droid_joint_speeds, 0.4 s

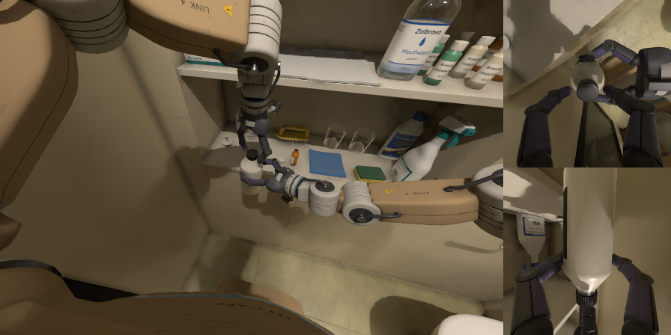R joints 83 13 -123 97 21 -23 -6, 452 109 120, 46 85 -28, -88 48 1, 62, tips 0 -39 145, 0 40 147. L joints 129 -5 -131 76 -58 44 -134, 451 109 185, 3 4 -100, -56 -83 -5, 48, tips 0 33 145, 0 -32 146. Torso joints 514. Camera 98 20 523, 65 17 -74, 25 -97 0

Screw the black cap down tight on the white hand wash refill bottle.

[-0.01, 0.00, 0.00, 0.01, 0.03, -0.03, -0.03, 0.63, 0.000, 0.000, 0.000, 0.000, 0.000, 0.000, 0.07, 0.11, 0.08, 0.10, -0.02, -0.02, 0.07, 0.61, 0.000, 0.000, 0.000, 0.000, 0.000, 0.000, 0.000]
